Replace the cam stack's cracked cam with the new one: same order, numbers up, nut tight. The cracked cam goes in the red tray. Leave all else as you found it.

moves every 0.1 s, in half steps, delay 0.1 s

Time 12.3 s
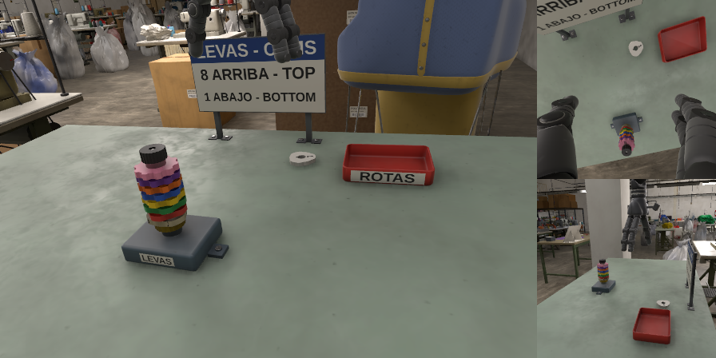C527 R487518398500600500581500442152t500408677i515590678m485590678e445403495

R504498501
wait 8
R501496498t500501500i500499500m500499500
R496498492500504500500t500509500i500491500m500491500
R491500482500508500500t500512500i500488500m500488500
R484502469500516500500t500511500i500489500m500489500
R477502458499524502500t500509499i500490499m500490499
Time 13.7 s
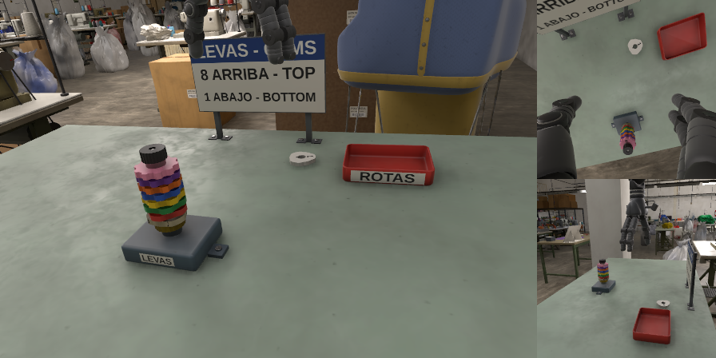C527 R486518396500600500580500439144t500416677i515582679m485582679e445403494

R474502456499530502500t500507500i500489500m500489500
R474502456500532500500t500506500i500489500m500489500e506514467
R474500453500536500500t500506500i500489500m500489500
R474502453499538502500t500507500i500489500m500489500
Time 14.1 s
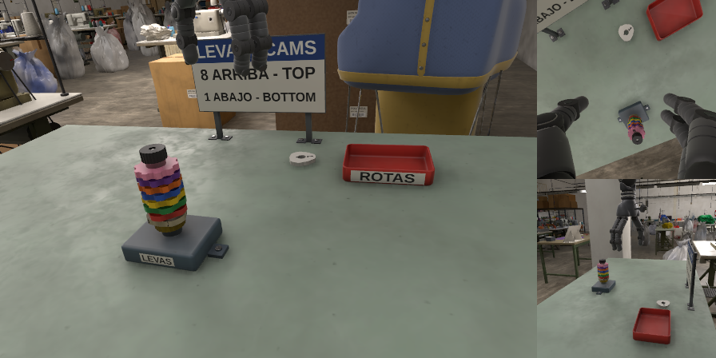C527 R480519387501600500565500424121t500426677i515569678m485569678e446406488

R474504456499540502500t500507500i500489500m500489500
R474502456499540502500t500508500i500489500m500489500
R472502455499540502500t500508500i500490500m500490500e512518463
R474502453499538502500t500509500i500495500m500495500
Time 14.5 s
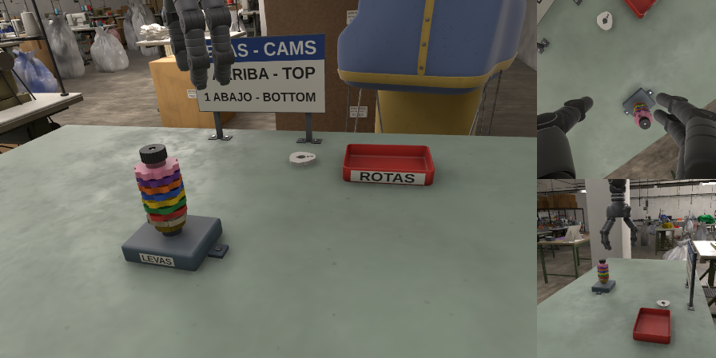C527 R474520377501600500540500409100t500434677i515556678m485556678e447410481

R475500454499536502500t500509500i500496500m500496500
R475500454499534502500t500509500e519510461
R474504456500532500500t500500499i500497500m500497500e530498460
R476504457499528502500t500510499i500489499m500489499e527504460
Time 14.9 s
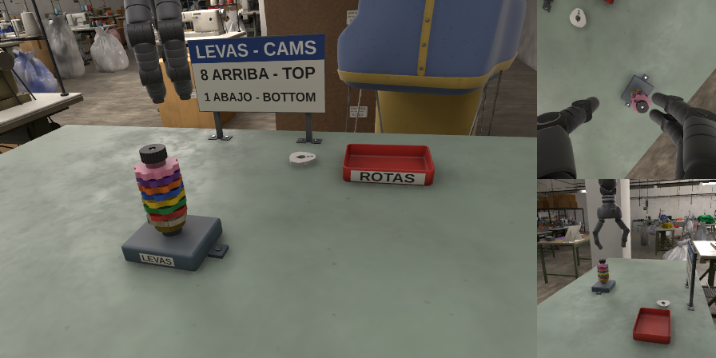C527 R467521367500600500514500401083t500445677i515550678m485550678e450413474

R477514461499520502500t500502500i500498500m500498500e512522463
R481526469499512502500t500514499i500493499m500493499e504530467
R489528481499506502500t500499500i500506500m500506500
R499524494i500505500m500505500
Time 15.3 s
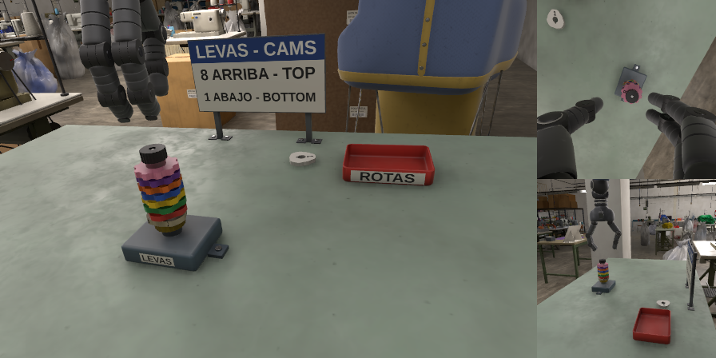C527 R462525358500600501498501400071t500451677i515545678m485545678e454415466

R504510501
R504500501
hold
hold
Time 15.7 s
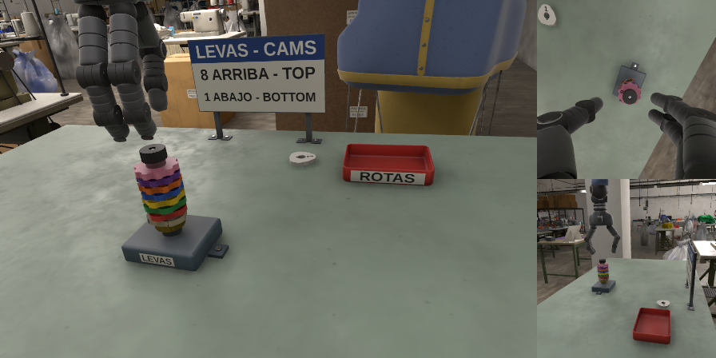C527 R461528358500600500497500400077t500449676i515549678m485549678e453417465

hold
hold
R504496501
R506494502
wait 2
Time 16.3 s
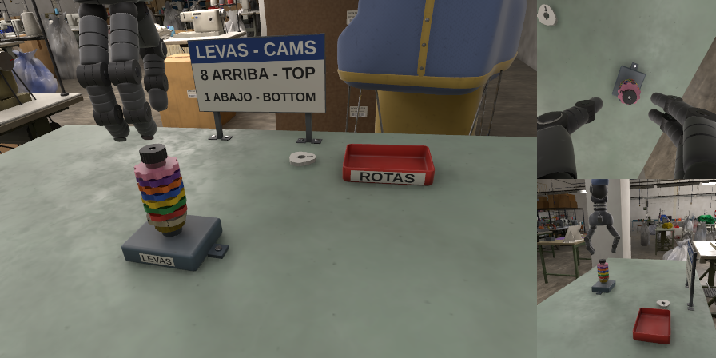C527 R462528357500600500497500400078t500449676i515549678m485549678e454417465

hold
R503504500500510500500t500508493i500492491m500492491
R503510500500520500500t500512487i500488486m500488486
R503512500500528500500t500513485i500486484m500486484
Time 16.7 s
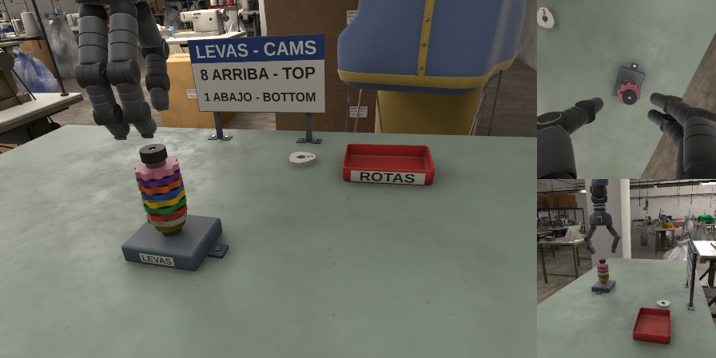C527 R462529357500600500492500400069t500453673i515544674m485544674e453417465

R503514500500534500500t500512488i500488489m500488489
R503514500500540500500i500490495m500490495e492524491
R503514500500542500500i500497498m500497498
R503514500500544500500t500502499i500496499m500496499
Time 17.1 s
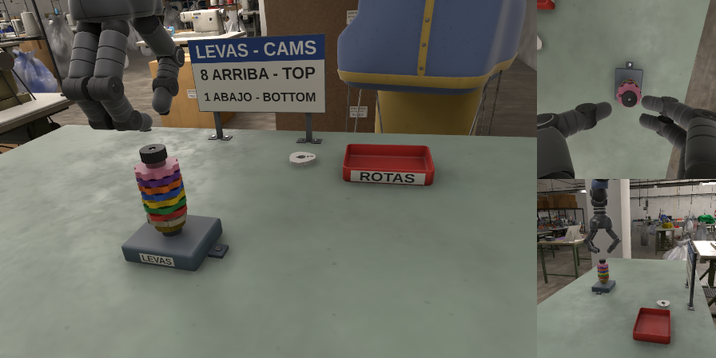C527 R461532357500600500467500406040t500468659i515530661m485530661e451422465

R503514500500546500500t500503500
R503512500500544500500t500495504
R504514501500542500500t500505498i500493498m500493498e494524488
R506516499500538500500t500503499i500499500m500499500
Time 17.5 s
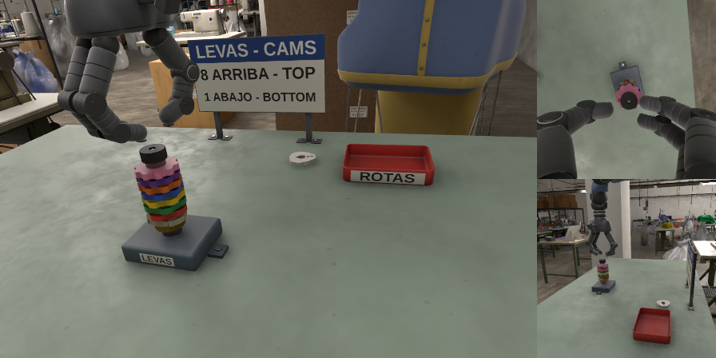C527 R461536357501600500438501422037t500468660i515527660m485527660e448427464

R504516498499532502500t500510495i500496498m500496498
R503520500499520502500t500501500i500502501m500502501
R503522503i500502501m500502501
R503520503
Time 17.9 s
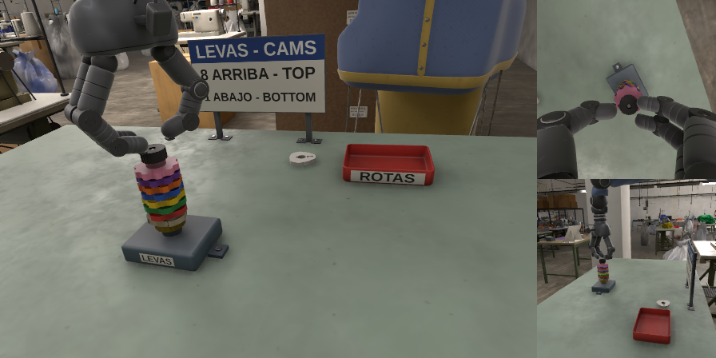C527 R462540357500600500424500436028t500474657i515524659m485524659e447431463

R503516503
R503516503i500503503
Ri500503505
Ri500504506
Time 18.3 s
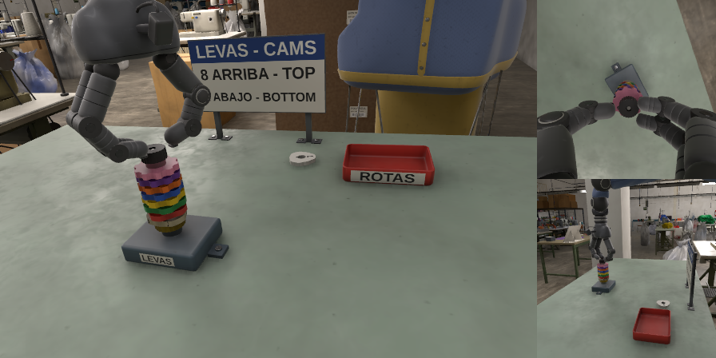C527 R461542357500600499423499436031t500472658i515525655m485526660e446432463

Ri500504507
R504510501503498500500t500505500i500506506m500496500
R506510499503494500500i500505505m500495500
R507512498503490500500t500505500
R504504498503488500500t500503500m500499500
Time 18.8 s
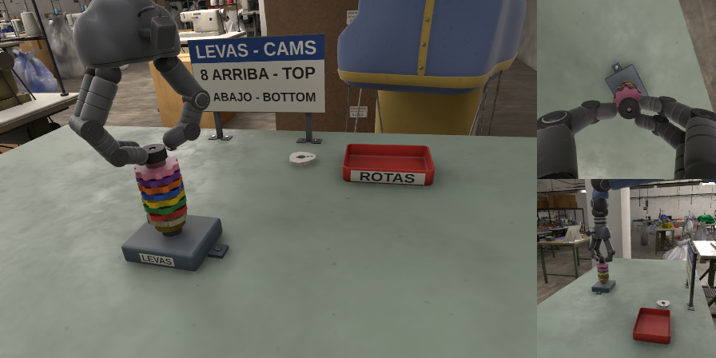C527 R462543356500600499425499434027t500476658i515528660m485523660e446433463

R506494499501480498500t500499500i500498500m500499500e512488492
R504494501500450500500t500504498i500494498m500495498e521470494
R504494501500418500500t500508495i500491496m500491496
R503496500500400500500t500510494i500491496m500490495e523468493
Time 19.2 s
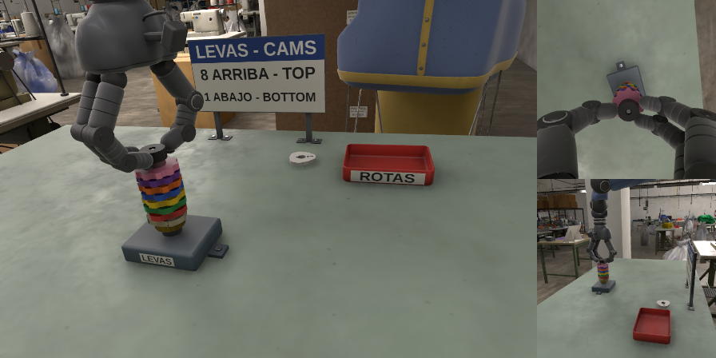C527 R461543356500600500445500416025t500477658i515526659m485523660e448430462

R504496498500394500500t500510495i500493497m500488495
R506494499500392500500i500495499e528468491
R506494499500392500500
R504494498500392500500e532468489
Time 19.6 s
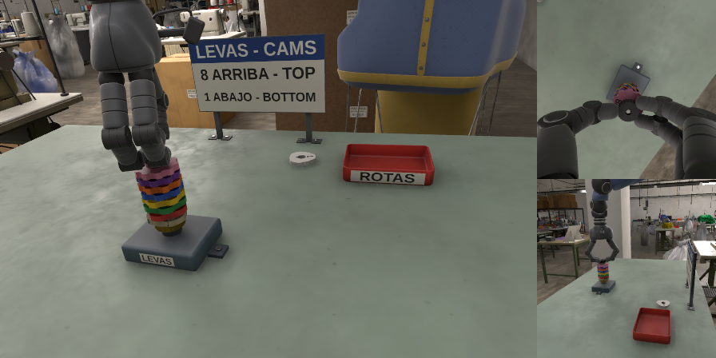C527 R461544356500600500519500402022t500478658i515522658m485523660e453422462

R506494499500392500500
R507496498500392500500e538466487
R507496498500392500500
R507496498499392502500
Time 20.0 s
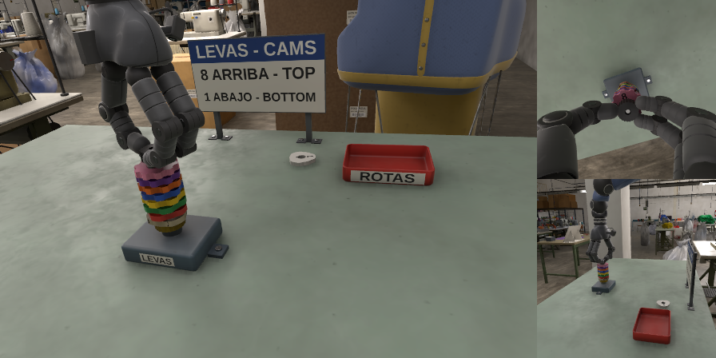C527 R461543356501600500583499444022t500477658i515522658m485522660e459414461

R507496498499390502500e544468484
R507496498500390503500
R508496499500394503500
R508496499500400500500e523490488
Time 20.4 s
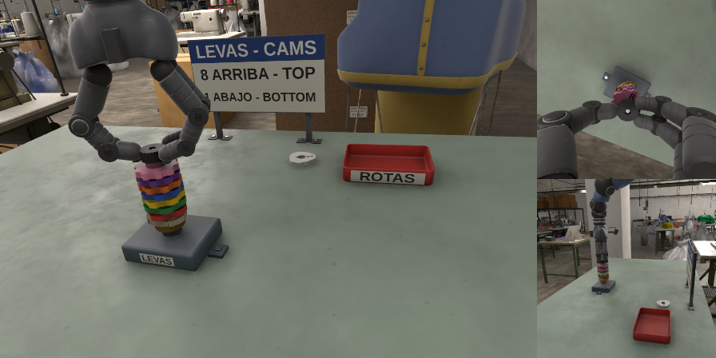C527 R461543356500600500598500520022t500477658i515522658m485521660e468407459

R508496499500402500500e509500492
R507496501499402502500e502504494
R508496499499402502500e501506493
R508496499499402502500e501508493
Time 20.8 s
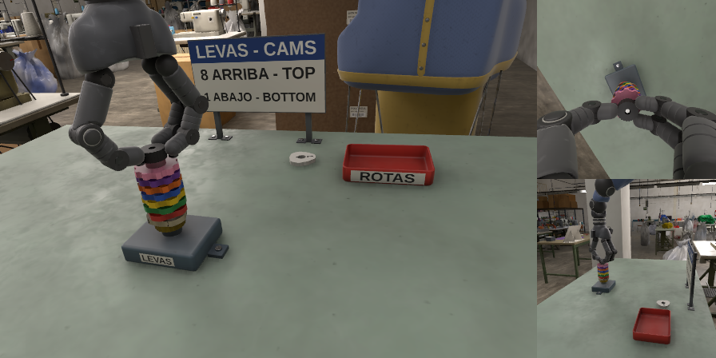C527 R461543355500600500561500579022t500477658i515522658m485521660e471404458

R508496499500400500500e499508494
R509496502500402500500e499506494
R509496502499402502500e498506496
R509496502497402500500e498506496
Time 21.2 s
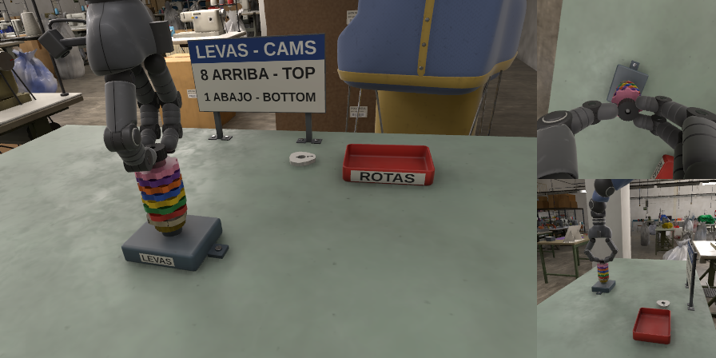C527 R461543355500600501494499600022t500477658i515522658m485521660e472404458

R509496502498402499500e498506496
R509496502498402499500e498506496
R509496502500402500500e497508497
R507496503499402502500e495508496
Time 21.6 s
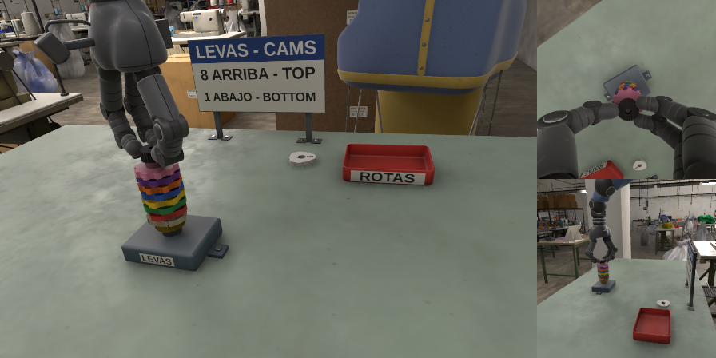C527 R461543355500600500430500571022t500478658i515523658m485522660e472404458

R506496502498400499500e494508498
R506496502498402499500e494508498
R506496502498402499500e494508498
R506496502498408499500e495508496
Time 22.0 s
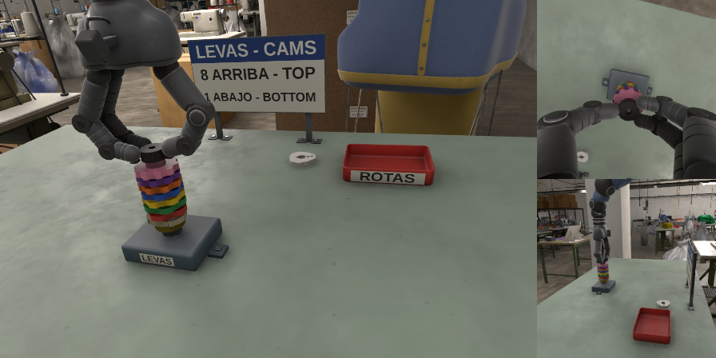C527 R462543356500600500400500507022t500478658i515523659m485522660e472404458

R506496502500442500500
R504496501500478500500
R506496499
hold
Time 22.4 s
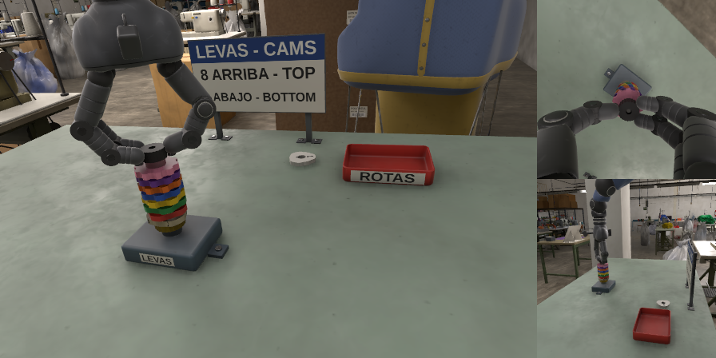C527 R462543356499600500404499472022t500478658i515523659m485523660e473403458

Rt500507497i500496498m500491495
R506496499500506497500t500502499i500498500m500497499e481520498
R504496501500510497500t500499500i500501500m500501500e474524500
R503496500500512500500t500498500i500502500m500502500
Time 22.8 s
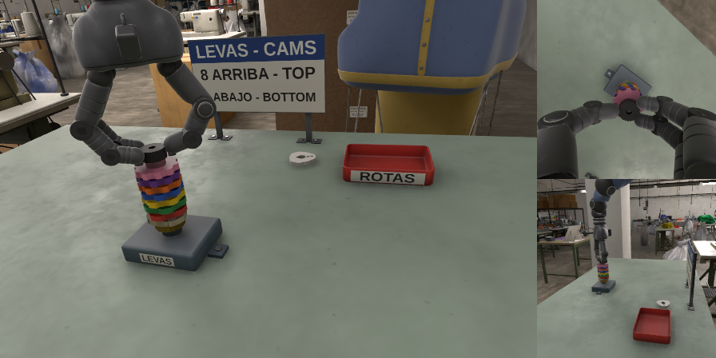C527 R462543356500600500403500475023t500478658i515523659m485523661e472404458

R503496500500520500500t500497500i500504500m500503500
R504496498500554500500t500497500m500503500
R503498500500590500500
R501498498500608500500t500497500i500500501m500502500
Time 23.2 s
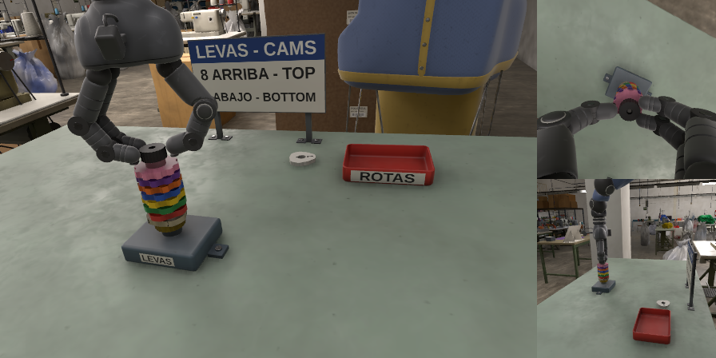C527 R462543356500600500400500504029t500475658i515527659m485526661e468407459

R500498500500610500500i500499500
R503496500500608500500m500500499
R503496500502608501500i500500501
R503496500502606501500t500499501
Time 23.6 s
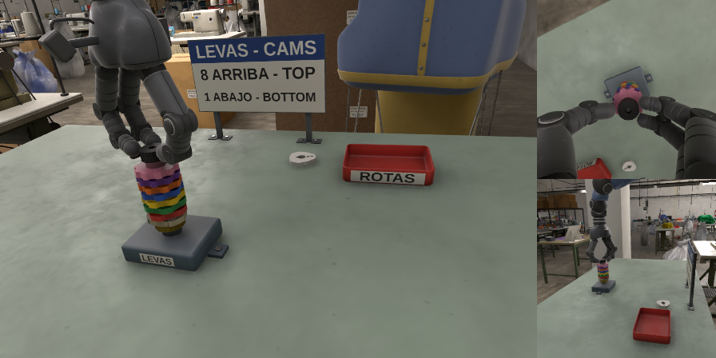C527 R462543355500600500434501575032t500472658i515526659m485527660e459415461

R503498500500606500500
R502498501500606500500e476540498
R502498501500606500500
R503496500500604500500
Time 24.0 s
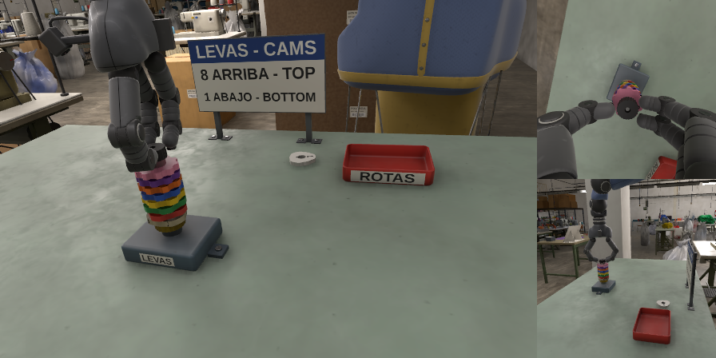C527 R461543355500600500506500600033t500472659i515527660m485527660e452423462

R503496500502602501500
R502498501502600501500e486536492
R502498501500600500500
R503498503500602500500
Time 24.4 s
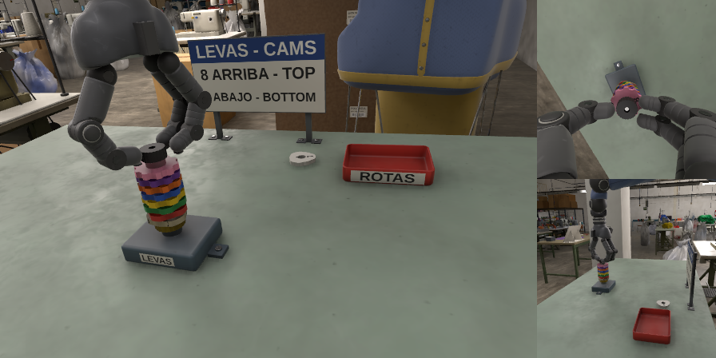C527 R461543355500600500573500568033t500472659i515527660m485527660e448430462

R503498503500602500500e489534494
R504498501500600500500
R503496500500600500500
R502496501500602500500e491530492
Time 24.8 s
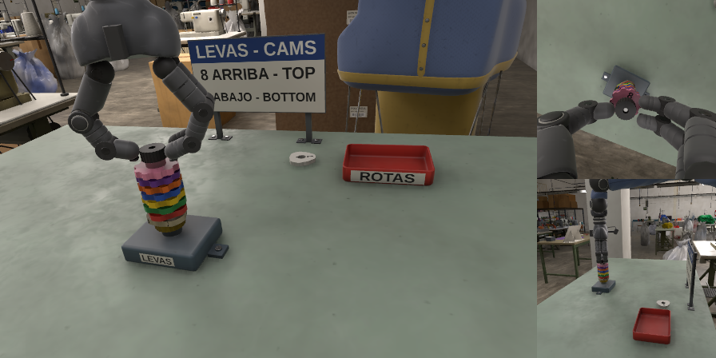C527 R461543356500600500600500500033t500471659i515527660m485527660e445437462

R503498503500602500500
R504496501500600500500
R503498503501600498500e495528493
R504496501500598500500
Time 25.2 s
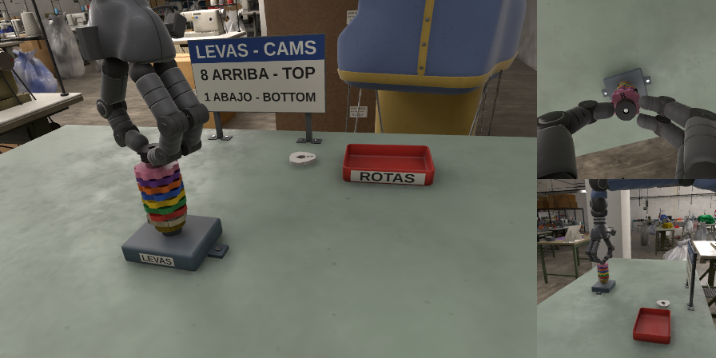C527 R461543356500600500573500432033t500471659i515527660m485527660e442443462

R506496502500596500500e498518493
R504498501500596500500e501512493
R504498501500596500500e502506494
R504498501500596500500e502506494
